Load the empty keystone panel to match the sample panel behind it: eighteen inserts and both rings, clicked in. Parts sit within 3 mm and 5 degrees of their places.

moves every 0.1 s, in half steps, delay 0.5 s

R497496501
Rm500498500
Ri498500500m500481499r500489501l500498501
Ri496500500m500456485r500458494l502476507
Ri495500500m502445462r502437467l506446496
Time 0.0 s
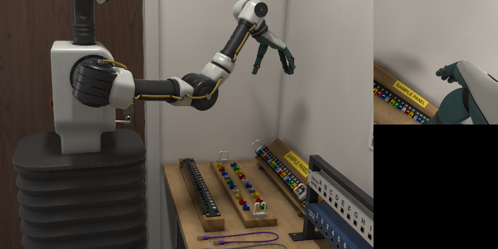C516 R572564624500600500597500523096t515488623i521606624m504606625r487607622l472604602e508572578

Rm502459456r503450447l507439468
Ri498500500m502483469r502477457l505462455
Rl501489465
Rm500499494l500500486
Rm500500496r500500498l500501494
R496492503m500500497r500500498
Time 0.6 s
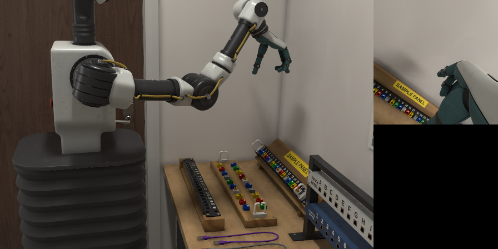C516 R572564624500600500597500523080t515488623i517606624m504561609r488562613l474577609e508572578

R495476502r500500498e498480499
R496458500r500500498e498460499
R496440500e497442496
R497442501r500500498e497440496
R499446502r500501499e499444497
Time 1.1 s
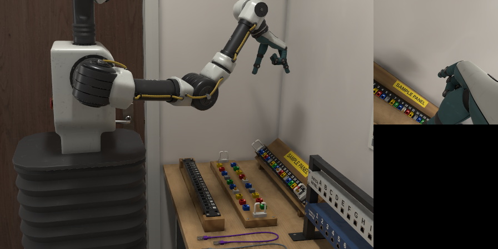C516 R572564624500600500597500523072t515488623i515605624m506544575r490539570l478539561e508572578

R499456502r500501499e497454498
R499472502e496470500
hold
hold
hold
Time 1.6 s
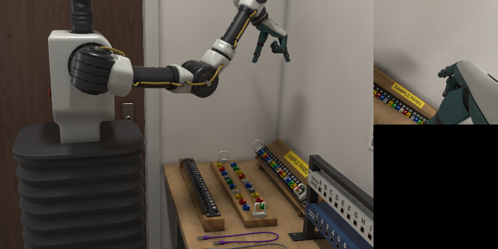C516 R572553624500600500597500523072t515488623i515605624m506544575r490539567l478539560e508562578

hold
hold
hold
B494500504
B482500512
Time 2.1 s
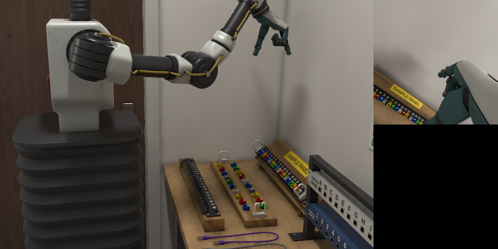C516 R572549624499600500597500523072t515488623i515605624m506544575r490540566l478539560e507556577

B468499521
B455499529
B446499534
B439498539
B436497542
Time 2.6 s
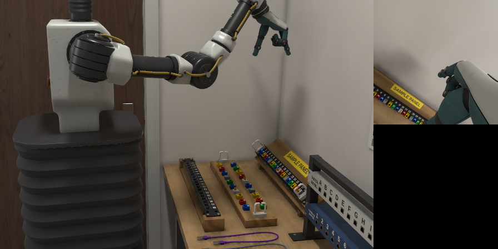C516 R571549625499600500597501523072t515488623i515606624m506544575r490540566l478539560e507556578

B438498541
B442498538
B448498534
B459499527
R503500502 B471500519
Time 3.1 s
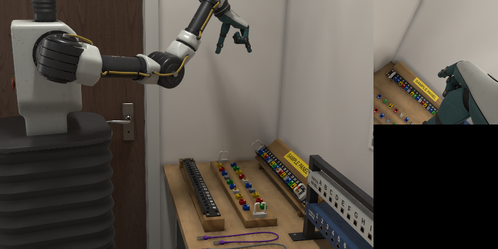C516 R536548635500600500594500535072t515488623i515606624m506544575r490540566l478539560e483556580

B485500510
hold
hold
hold
hold
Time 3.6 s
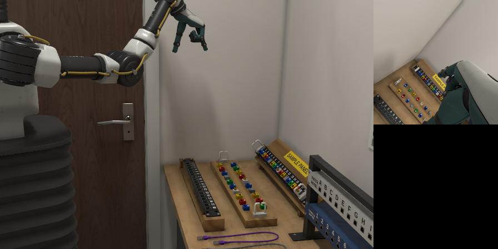C516 R502548639500600500589500546072t515488623i515606624m506544575r490540566l478539560e454556578

hold
R493494496501504498500t500501500i500499500
R530498496508520490500t500512501i500489501
R572504494515538481500t500512501i500488501
R610502483522556469500t500515501i500485501
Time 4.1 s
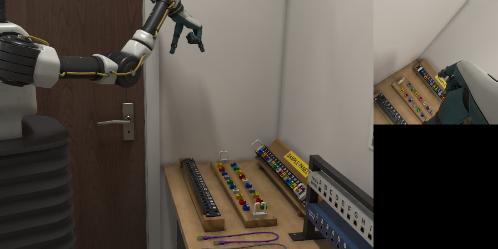C516 R502549640499600500588501547072t515488623i515606624m506544575r490540566l478539560e451556578

R629496473528568458500t500513500i500486500
R632486459533568449500t500513500i500487500
R625476453534562443500t500513500i500488500
R611466447532554438500t500512500i500488500
R600458448531546435500t500510500i500489500
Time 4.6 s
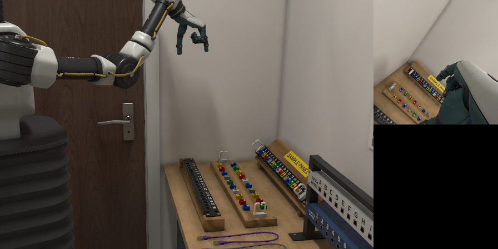C516 R509549639507600506594491532055t515499624i516594625m506544575r490540566l478539560e451557577

R584454451527534435500t500509500i500496500
R574448454523526433500t500502500i500496500
R557446463519516433500t500503500i499498500
R542446470516506434500t500502499i500496499m500500499r500500499l501500499
R529450482511496435500t500502500i500499500m500500499
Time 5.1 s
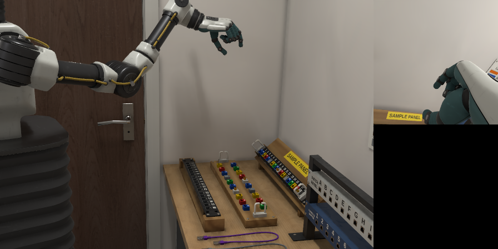C516 R541545629553583515584451477025t515518624i516573625m506544575r490540566l478539560e452563575

R517456491507490442500t500503499i500496499
R507466504502484451500t500507499i500493499m500500498r500500498l500500498
R500474509499482461500t500501500i500499500m500500501r500500501l500500501
R495486509497488476500t500498501i500503501r500500501l500500501
hold
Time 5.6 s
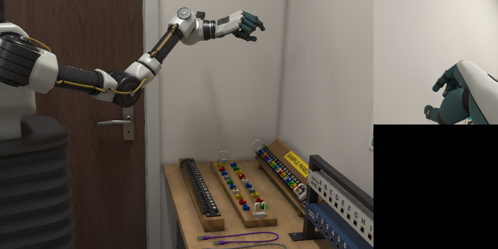C516 R558532620590541516544422455016t515525624i515568625m506544574r490540566l479539560e452569572

hold
Rt500499500i499501500
hold
hold
hold
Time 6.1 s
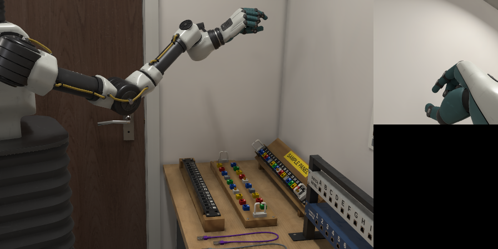C516 R561525621596511527521412458013t515527624i516567625m506544574r490540566l479539560e452574569

R495494502
R495492502
hold
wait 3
R496496503499498497500
R495496504498496495500
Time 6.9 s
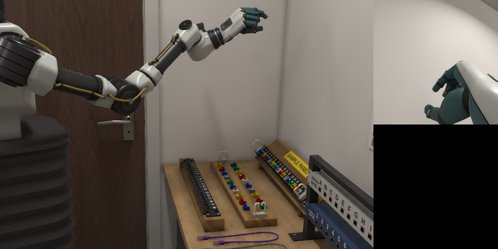C516 R560524621596510527521412458015t515526624i515568625m506544574r490540566l479539560e451574570

R493496508498492492500
R493496512496488486500
R493498517494482483500
R490504522492478482500
R489514528486472483500
R485524535483468486500
R485538540479462488500
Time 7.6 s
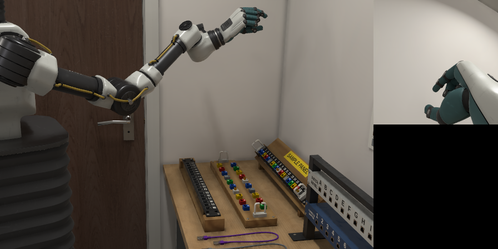C516 R560524622595508529520411459015t515526624i515568625m506544574r490540566l479539560e451575569

R480558544475458495500
R480578544469456506500
R480598539464456515500
R483618531460458526500
R482638520456464538500
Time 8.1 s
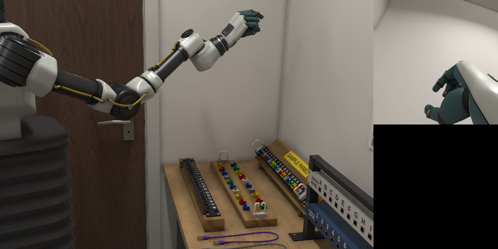C516 R559526628588499547514405471015t515526624i515568625m506544574r490540566l479539560e451578567

R485652503453472547500
R485660485454480554500
R487662465454492562500
R486662447453502563500
R486648430456512563500
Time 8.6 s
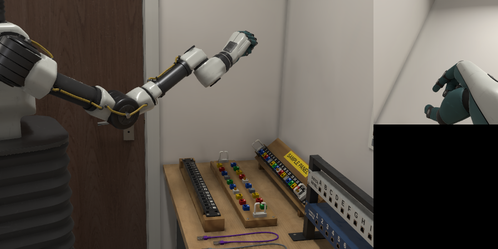C516 R554548639566519573526403502015t515526624i515568625m506544575r490540566l479539560e451583564

R484638418457522561500
R482620412460528556500
R481602410464534549500
R481586411468536542500
R481568419472536535500
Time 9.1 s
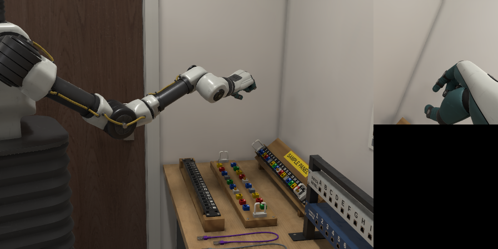C516 R551588634535569564562432539016t515525624i515568625m506544575r490540566l479539560e449589559

R482552429476532528500
R485536441479526521500
R488524456485520515500
R490514472490514510500
hold
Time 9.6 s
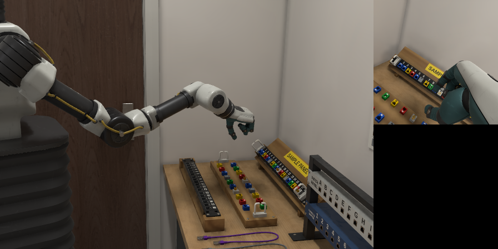C516 R546619611509594533591479535016t515525624i515568625m506544575r490540566l479539560e448594556

R497498496497502501500
hold
hold
R496496503
hold
